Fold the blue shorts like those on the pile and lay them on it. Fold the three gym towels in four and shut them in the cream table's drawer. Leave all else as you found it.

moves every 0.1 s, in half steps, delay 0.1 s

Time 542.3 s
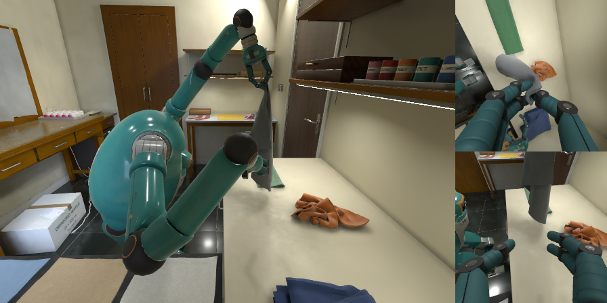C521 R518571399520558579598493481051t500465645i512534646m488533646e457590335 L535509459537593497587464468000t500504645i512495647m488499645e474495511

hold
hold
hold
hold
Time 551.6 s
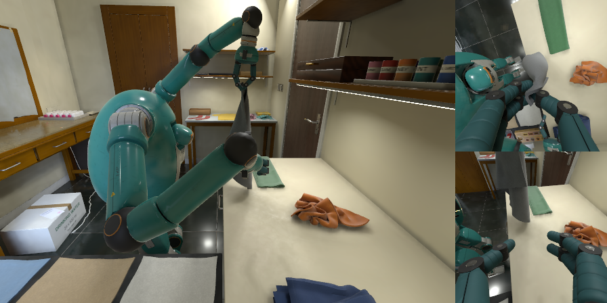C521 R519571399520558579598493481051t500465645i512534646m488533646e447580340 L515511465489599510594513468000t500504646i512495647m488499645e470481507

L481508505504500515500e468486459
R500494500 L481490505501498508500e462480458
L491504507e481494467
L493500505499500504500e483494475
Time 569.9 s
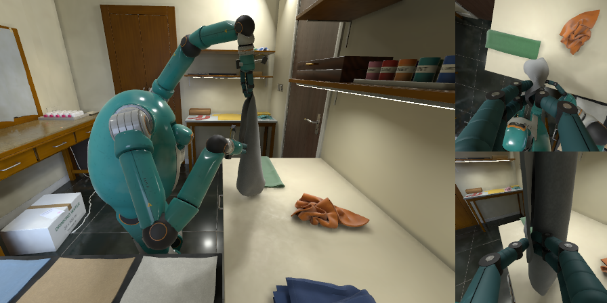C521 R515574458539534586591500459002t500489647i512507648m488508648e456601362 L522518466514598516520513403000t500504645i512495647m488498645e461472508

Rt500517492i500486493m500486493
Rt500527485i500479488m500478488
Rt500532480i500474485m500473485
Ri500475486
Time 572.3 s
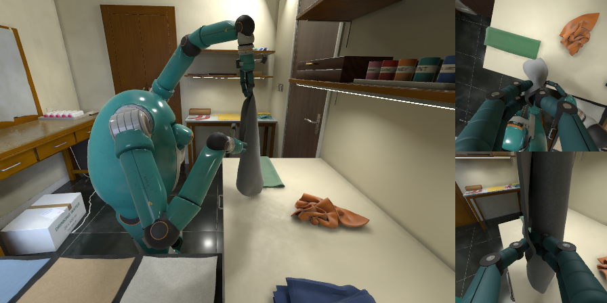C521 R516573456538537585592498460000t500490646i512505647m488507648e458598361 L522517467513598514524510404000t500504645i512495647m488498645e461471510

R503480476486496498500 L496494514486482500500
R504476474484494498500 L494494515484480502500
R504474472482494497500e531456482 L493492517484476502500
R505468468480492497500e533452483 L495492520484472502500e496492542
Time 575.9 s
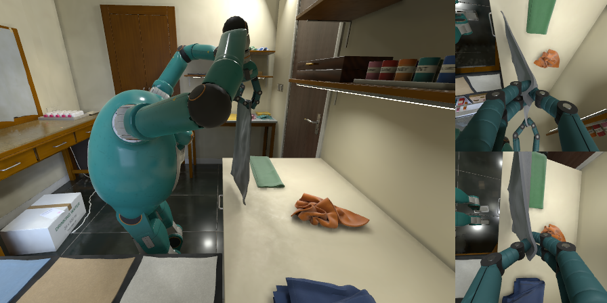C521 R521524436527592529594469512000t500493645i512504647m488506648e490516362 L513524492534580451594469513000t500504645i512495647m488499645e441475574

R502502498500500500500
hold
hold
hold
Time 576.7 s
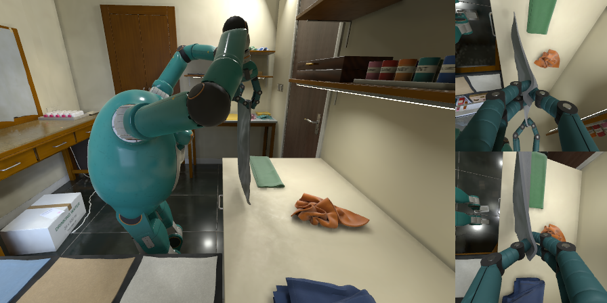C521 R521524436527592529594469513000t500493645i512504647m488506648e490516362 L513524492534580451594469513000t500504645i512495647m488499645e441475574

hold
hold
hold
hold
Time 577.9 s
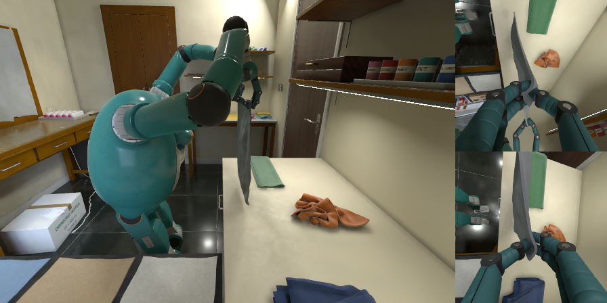C521 R521524436527592529594469513000t500493645i512504647m488506648e490516362 L513524492534580451594469513000t500504645i512495647m488499645e441475574

hold
hold
hold
hold
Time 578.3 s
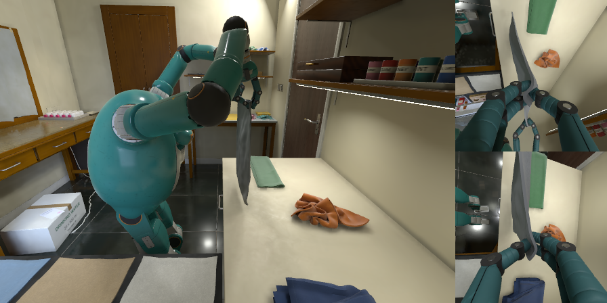C521 R521524436527592529594469513000t500493645i512504647m488506648e490516362 L513524492534580451594469513000t500504645i512495647m488499645e441475574

hold
hold
hold
hold
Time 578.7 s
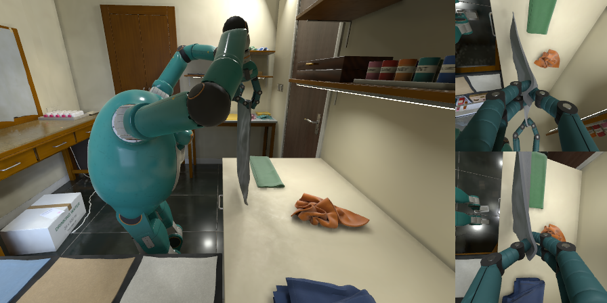C521 R521524436527592529594469513000t500493645i512504647m488506648e490516362 L513524492534580451594469513000t500504645i512495647m488499645e441475574

hold
hold
hold
hold
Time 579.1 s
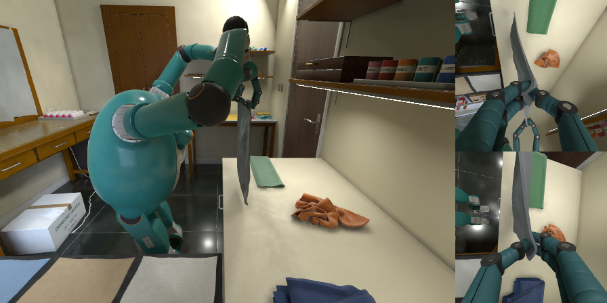C521 R521524436527592529594469513000t500493645i512504647m488506648e490516362 L513524492534580451594469513000t500504645i512495647m488499645e441475574

hold
hold
hold
hold
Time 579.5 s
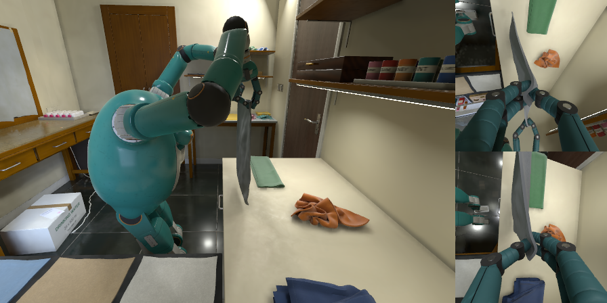C521 R521524436527592529594469513000t500493645i512504647m488506648e490516362 L513524492534580451594469513000t500504645i512495647m488499645e441475574

hold
B499503499
B498507498
B496511498
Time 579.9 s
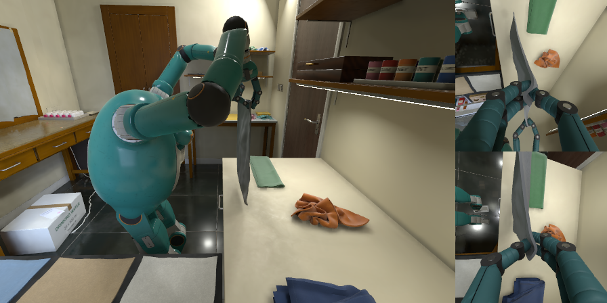C521 R521524436527592529594469513000t500493645i512504647m488506648e490516362 L513524492534580451594469513000t500504645i512495647m488499645e441475574

B495515497
B494519496
B492522495
B491525495
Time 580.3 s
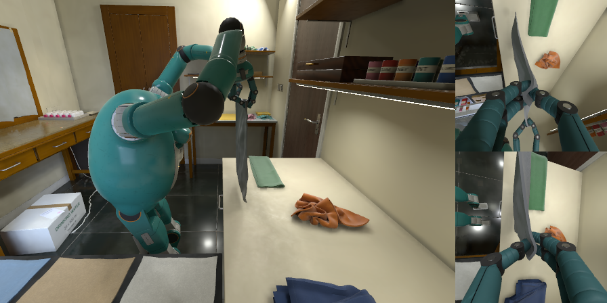C521 R518524441527592528594469512000t500493645i512504647m488506648e486516367 L510524497533580451594469512000t500504645i512495647m488499645e439475580

B491527494
B490530493
B489532493
B488535493
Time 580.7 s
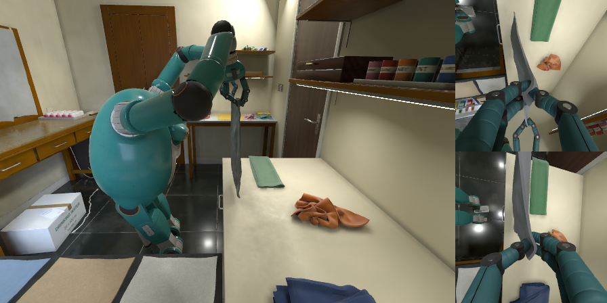C521 R512524450528592528594469510000t500493645i512504647m488506648e478516377 L505524506532580450594469511000t500504645i512495647m488499645e436475591

B487536492
B487537492
B487538492
B487538492
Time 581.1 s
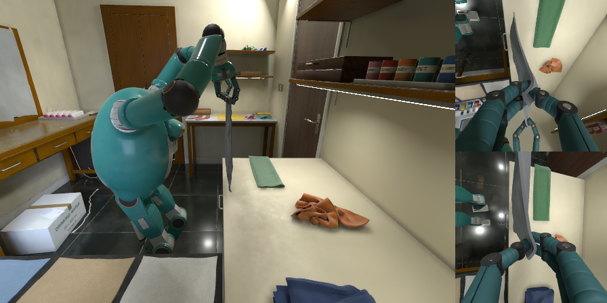C521 R503524463528592527595469508000t500493645i512504647m488506648e469516391 L499524519531580449595469508000t500504645i512495647m488499645e431475605

B487538491
B487538491
B487537492
B487536493
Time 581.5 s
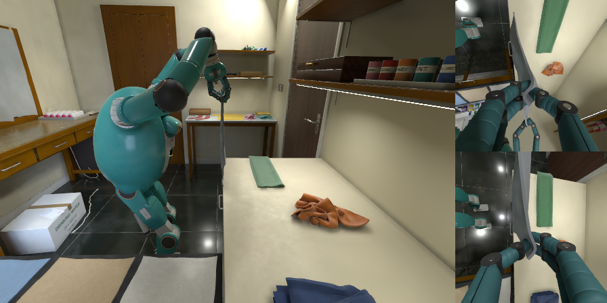C521 R495524477529592526595469505000t500493645i512504647m488506648e459516405 L492524533530580448595469506000t500504645i512495647m488499645e427475620

B488534493
B489532493
B490530493
B491528494
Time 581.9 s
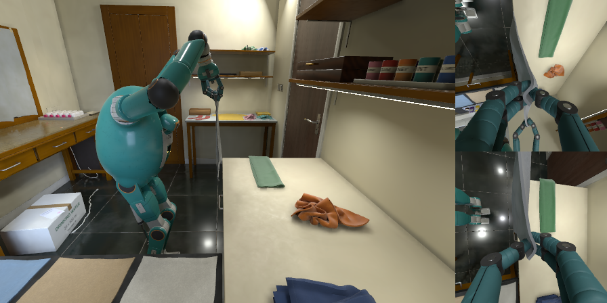C521 R488524489529592526595469503000t500493645i512504647m488506648e450516418 L486524546529580448595469504000t500504645i512495647m488499645e423475634

B492525494
B492522495
B493518496
B495514497
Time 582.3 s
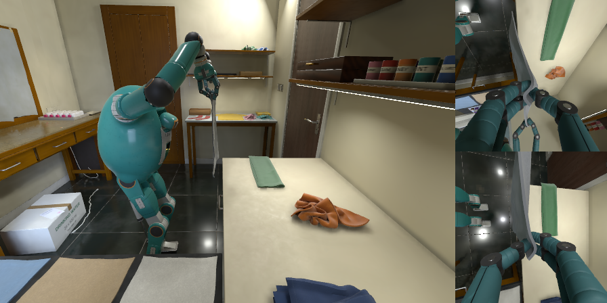C521 R484524499530592525595469502000t500493645i512504647m488506648e444516428 L482524555528580447595469502000t500504645i512495647m488499645e421475645

B496511498
Rt500528483 B498507499
hold
hold
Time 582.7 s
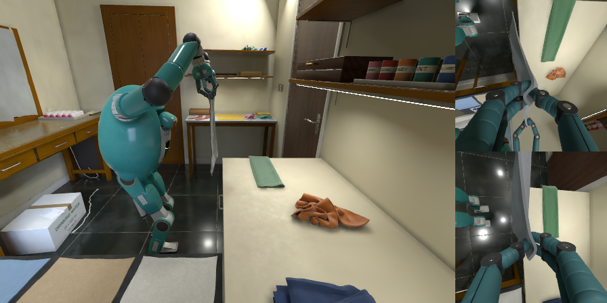C521 R481524503530592525595469501000t500493645i512504647m488506648e441516433 L481524559527580447595469502000t500504645i512495647m488499645e419475649

hold
hold
hold
R500500502 L500500502500500500500
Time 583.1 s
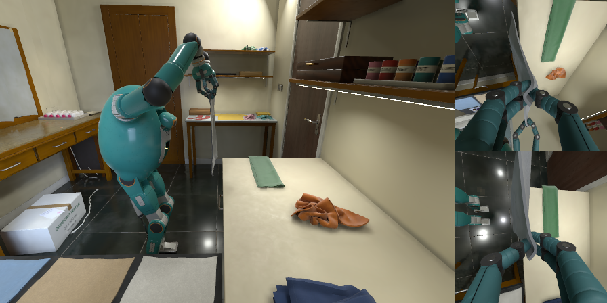C521 R482524502530592525595469501000t500493645i512504647m488506648e441516433 L481524559527580447595469502000t500504645i512495647m488499645e419475649

hold
hold
hold
hold
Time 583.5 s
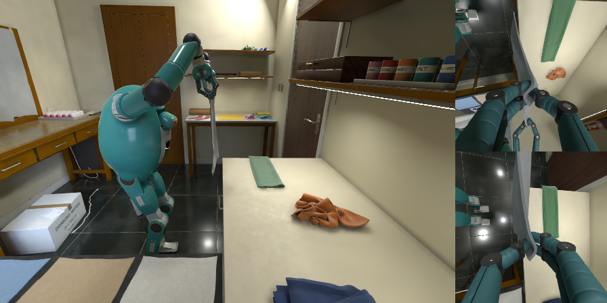C521 R482524503530592525595469501000t500493645i512504647m488506648e442516433 L481525559527580447595469502000t500504645i512495647m488499645e419475649

hold
hold
hold
hold
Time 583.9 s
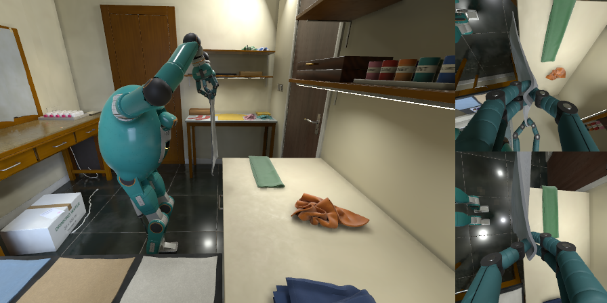C521 R482524503530592525595469501000t500493645i512504647m488506648e441516433 L481524559527580447595469502000t500504645i512495647m488499645e419475649

hold
hold
hold
hold
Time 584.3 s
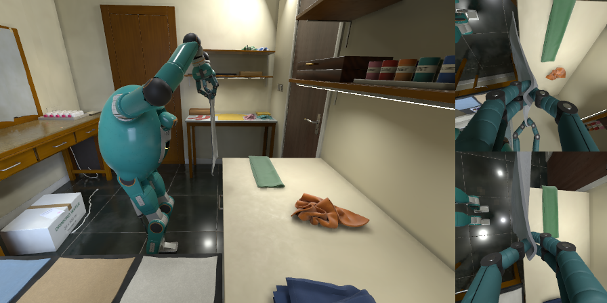C521 R482524503530592525595469501000t500493645i512504647m488506648e441516433 L481524559527580447595469502000t500504645i512495647m488499645e419475649

hold
hold
hold
R496526514496500500500e496494498 L496526518504498500500
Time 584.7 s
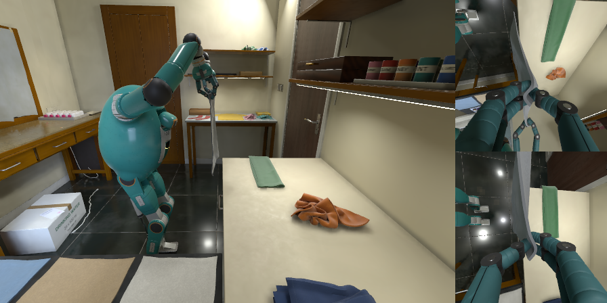C521 R482524503530592525595469501000t500493645i512504647m488506648e441516433 L481524559527580447595469502000t500504645i512495647m488499645e419475649

R491554528492502500500e500494502 L491552534508498500500
R489564534490502500500e510504508 L489564542508498502500e499524530
R491564534492502500500 L489564542508498502500e501528532
R493566528494502502500 L493566536506498502500
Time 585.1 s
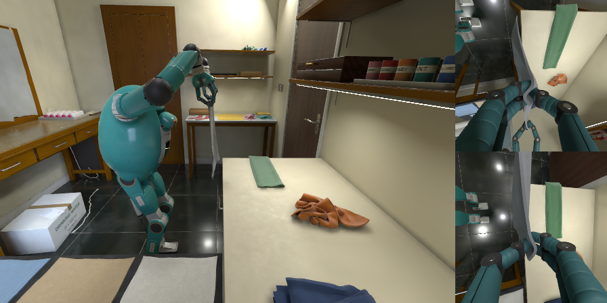C521 R480533508530593520595469501000t500493645i512504647m488506648e442516434 L479533564528582451595469501000t500504645i512495647m488499645e419478653

R496570522 L495568530
R496570520 L495570526
R496570520500500502500 L495570526
R498570520 L497570528502500502500
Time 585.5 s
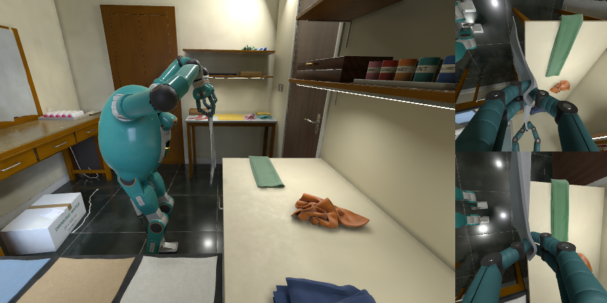C521 R479550514530594518595469501000t500493645i512504647m488506648e446521436 L478550571527584453595470501000t500504645i512495647m488499645e420483658

R498570520500500502500 L497568526
R502562514 L502562520502498502500
R508554508500500502500 L508556516
R510550504 L510552512500500502500
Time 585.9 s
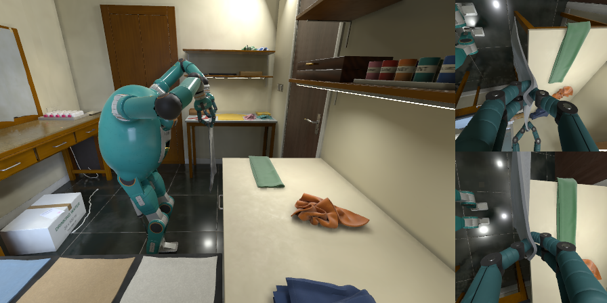C521 R480564519529594518596470501000t500493645i512504647m488506648e448528437 L479564575526584453596471502000t500504645i512495647m488499645e422487660

R510550504498500502500 L512550512500500502500e522522500
R510550504 L512550512e522522500
R514550504500500502500 L512550512502498502500
R522538500500500502500 L520538508
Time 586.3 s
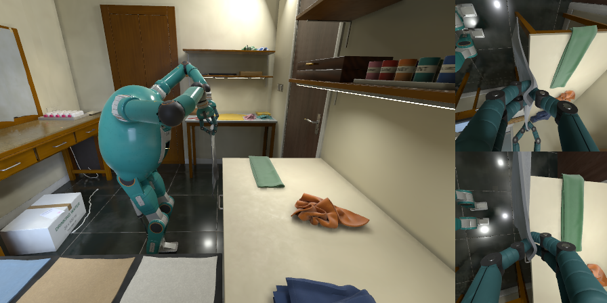C521 R482573520528594518596472501000t500493645i512504647m488506648e450535438 L481573577525584452596472501000t500504645i512495647m488499645e427492660

R530528499 L530528507
R534524497 L534526505
R534524497 L536526507
R534524497e502506506 L536524507
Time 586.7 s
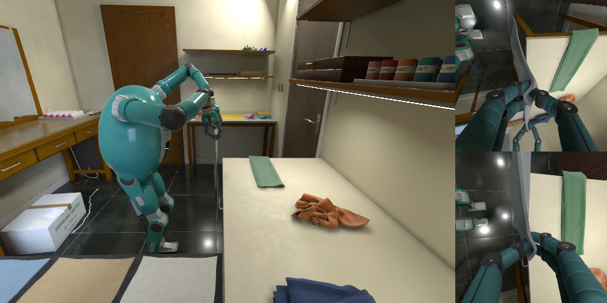C521 R489581521527595518596473501000t500493645i512504647m488506648e451539439 L488581577525584453596472502000t500504645i512495647m488499645e433495658

R536522497 L536522505
R542514497498500498500 L542514505502500498500
R546512497498500496500 L548510507502500496500
R550504499500500494500 L552506507
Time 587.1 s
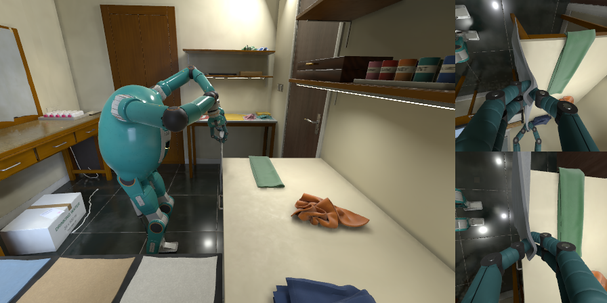C521 R497585521527595518596472502000t500493645i512504647m488506648e453541441 L496584577526584453596472501000t500504645i512495647m488499645e438499655

R550504497500500494500 L552506507500498496500
R550504497500500494500 L550504507500498494500
R550504497 L550504507502498494500
R552504497498502496500 L552504505502498494500
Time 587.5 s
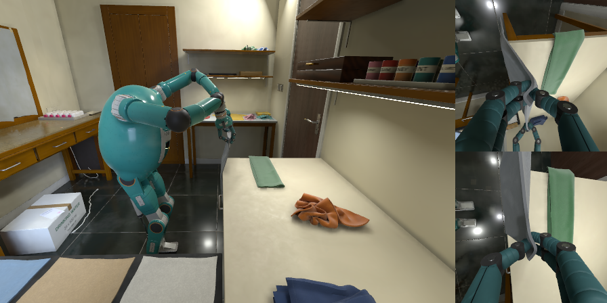C521 R508586521531593519595468502000t500493645i512504647m488506648e454542444 L507585577528583453595468501000t500504645i512495647m488499645e442504654

R552504495498502494500 L552506507
R550504495498500494500 L552506507502500496500
R550502497500500494500 L550504507502500494500
R550504497500500494500 L550504507500498494500
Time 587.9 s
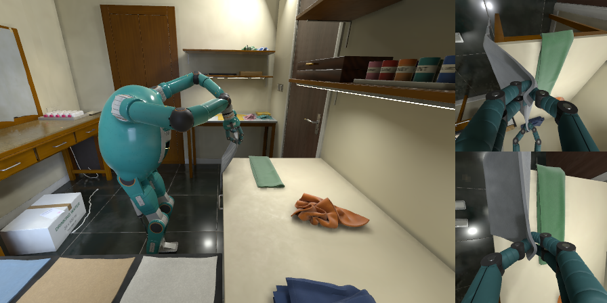C521 R518586521534592518594465502000t500493645i512504647m488506648e457543448 L518586577531583453594466501000t500504645i512495647m488499645e447508651

R550504495498500494500 L552504507500498494500
R550502497498500494500 L550504507502498494500
R548500495500502492500 L548502507502500492500
R546500495500502492500 L548500507502500492500
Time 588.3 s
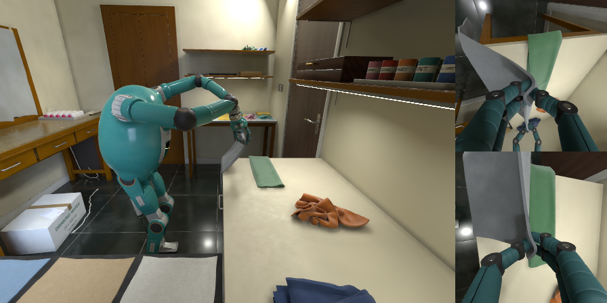C521 R529587522538591518592462502000t500493645i512504647m488506648e459543453 L528587578534581453592462501000t500504645i512495647m488499645e451513647

R546500495498500492500 L546500507500498492500
R548500497498500492500 L548500507500498490500
R548502497500500492500 L548502507502498492500
R546500495500500490500 L548500507502498492500
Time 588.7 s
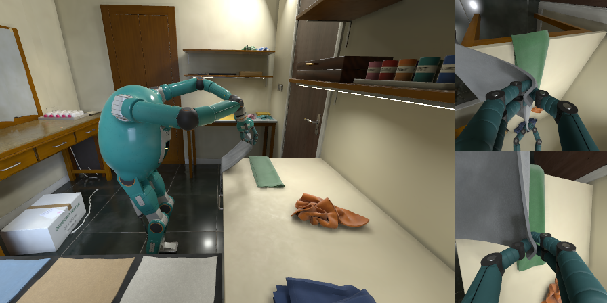C521 R539587522542589518590457502000t500493645i512504647m488506648e461544457 L538587578539579453590456501000t500504645i512495647m488499645e454518644

R546498495498502490500 L548500507502498492500
R548498495498502492500 L548500507500500490500
R546500495500500492500 L546502509500500490500
R538502497500500492500 L540502509502498492500
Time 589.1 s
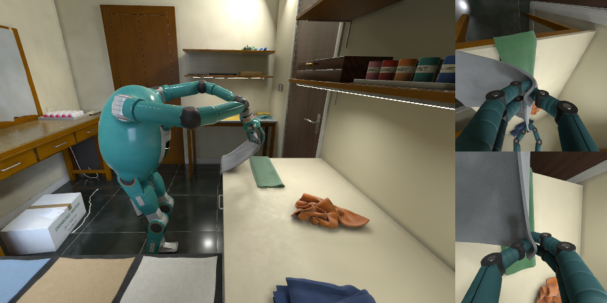C521 R549587522547586519587451501000t500493645i512504647m488506648e463544463 L548587578543577453587451501000t500504645i512495647m488499645e458523640

R532500495 L534500507502498494500
R528498493498502494500 L530498507502498494500
R528500495498502494500 L528500507502498494500
R528500495500500494500 L528500507500498494500
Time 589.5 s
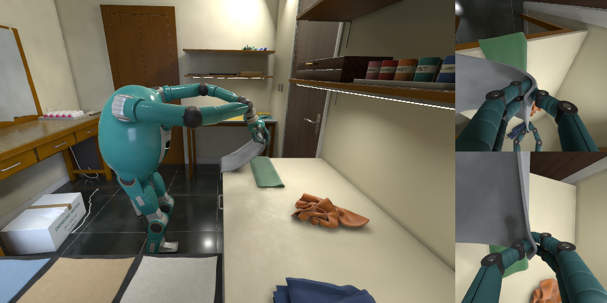C521 R556587522551584519585448501000t500493645i512504647m488506648e465544467 L555587578546575453585448501000t500504645i512495647m488499645e460527635

R526500495500500496500 L526500507
R516500494 L518500506
R506500494498502498500 L508500508502498498500
hold
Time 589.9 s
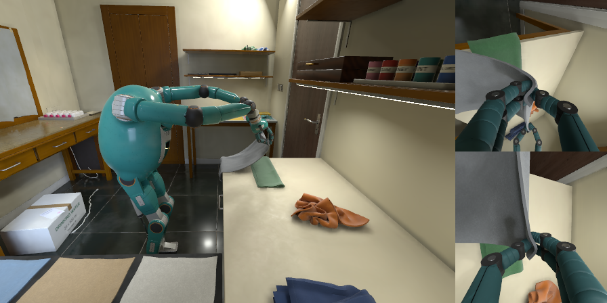C521 R560587522553583519584446501000t500493645i512504647m488506648e466544471 L559587578548574453585447501000t500504645i512495647m488499645e462531632

hold
hold
L502500506
hold
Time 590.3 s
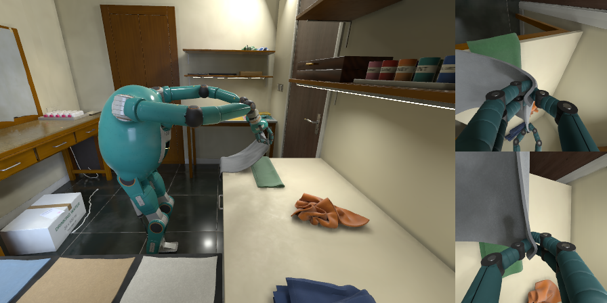C521 R560587522553583518584446501000t500493645i512504647m488506648e466544471 L559587578548574453584446502000t500504645i512495647m488499645e462530632

hold
hold
hold
hold
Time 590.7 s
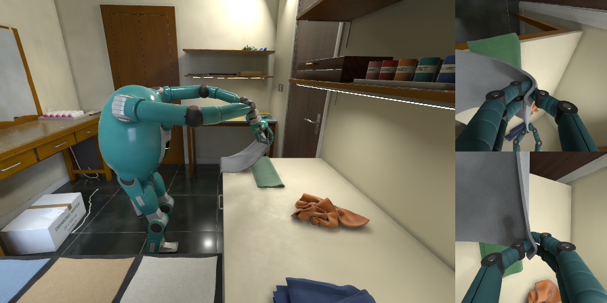C521 R560587522553583518584445501000t500493645i512504647m488506648e466544471 L559587578548574453584446502000t500504645i512495647m488499645e462530632

hold
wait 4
R508500494 L508500506500500498500
R516500494500500498500 L516500508
R518500494 L520500508502498498500
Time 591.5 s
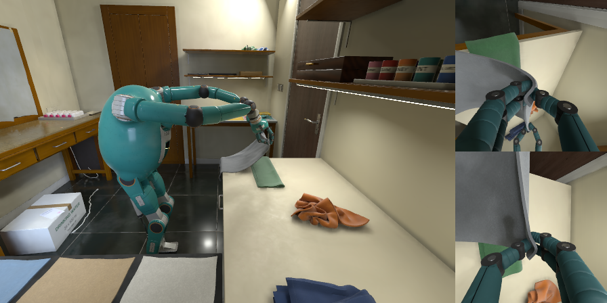C521 R560587522553583518584446501000t500493645i512504647m488506648e466544472 L560587578548574453584446501000t500504645i512495647m488499645e462531631

R518500494498500496500 L520500506502498496500
R518498494 L518498506502498494500
R518500494500502496500 L518500506
R518500494500502494500 L518498508500500494500
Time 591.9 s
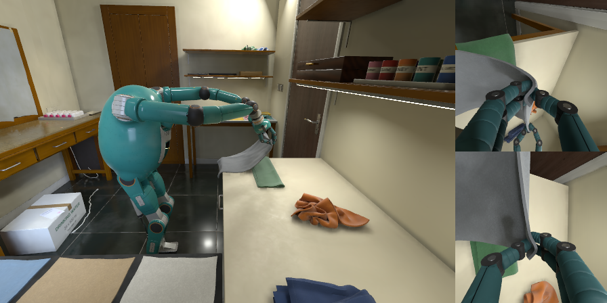C521 R565587522555581519583444502000t500493645i512504647m488506648e466544475 L564587578551573453583444501000t500504645i512495647m488499645e463533628

R516502494 L516500508
R510500494498500496500 L512500506
L506500506502498498500
hold
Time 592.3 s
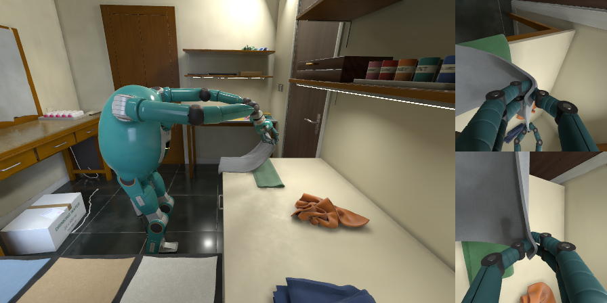C521 R567587522558580519581441502000t500493645i512504647m488506648e467544478 L566587578552572453581442501000t500504645i512495647m488499645e464536625

hold
hold
hold
hold
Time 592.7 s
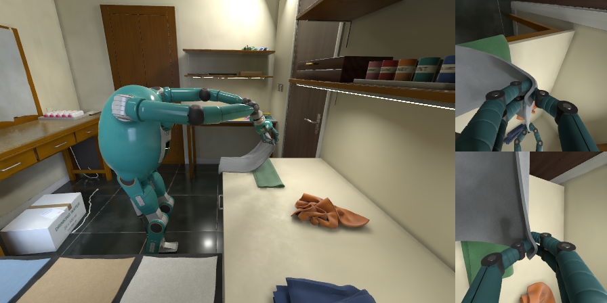C521 R567587522558579519581441502000t500493645i512504647m488506648e467544477 L566587578552572453581442501000t500504645i512495647m488499645e464536625

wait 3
R498500492 L500498506
R486500494500502504500 L490498508500500502500
R472500497500504506500 L482496510500502504500
R466498499500506506500 L476494512500502506500
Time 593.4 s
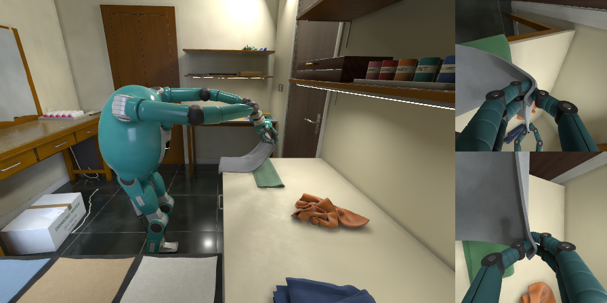C521 R566587522557580518581442501000t500493645i512504647m488506648e467544476 L565587578551572453582442501000t500504645i512495647m488499645e464535626

R466498497500504506500 L474494509500502506500
R466496497500504508500 L474496509502502506500
R466498497500504508500 L474498509502504506500
R464498497498504506500 L472498509
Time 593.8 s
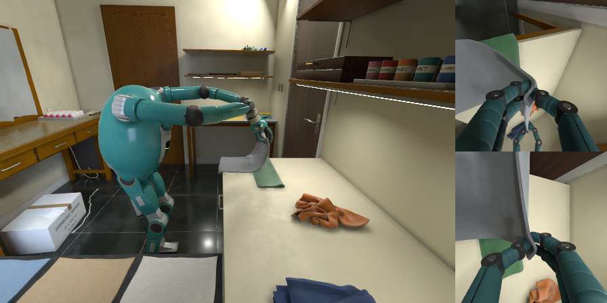C521 R559586523554582517584445499000t500493645i512504647m488506648e466543470 L559586579547574452584446499000t500504645i512495647m488499645e462532632

R460502497498504504500 L468500509500502504500
R458502497500504504500 L466500509500502504500e485476528
R458504497500504504500 L466502507500502504500
R458504497500504504500e490508476 L466500507502504502500
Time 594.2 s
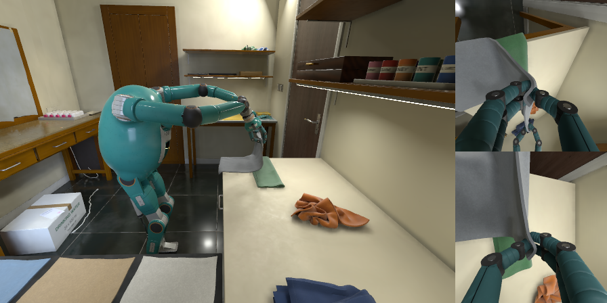C521 R551586524552584516585448497000t500493645i512504647m488506648e464543465 L554586580544575451585448497000t500504645i512495647m488499645e460528638

R456506497500504504500 L464504509502504502500
R450512499 L454510509
R442520499 L444520509500500502500
R438524499 L438524509
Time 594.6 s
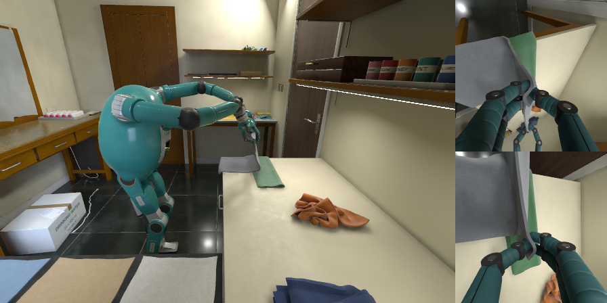C521 R541587525551585515586449495000t500493645i512504647m488506648e462545459 L544588580541576450586450494000t500504645i512495647m488499645e456524644

R438524497 L440524507
R438526497 L438524507
R440528499 L440524509
R448530499 L448526509
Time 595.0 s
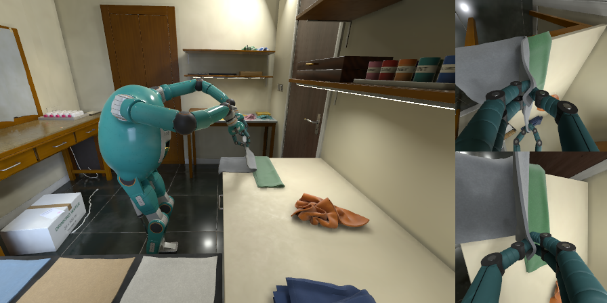C521 R529592525551585515586449495000t500493645i512504647m488506648e458547452 L533592581541576450586450494000t500504645i512495647m488499645e451520651

R456534497 L458532507500498498500
R460536497498500500500 L462534505
R462536497498500498500 L462534505500500498500
R462534497 L462534505
